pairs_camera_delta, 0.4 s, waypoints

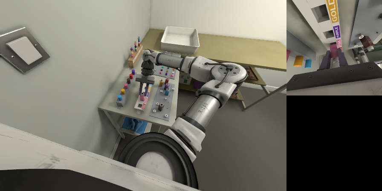R -1 -11 606, -16 94 30, 96 22 -17, 23. Camera 543, 0 -61 -79

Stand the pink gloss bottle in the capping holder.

position x=-1 y=+7 z=+11 grip=-6
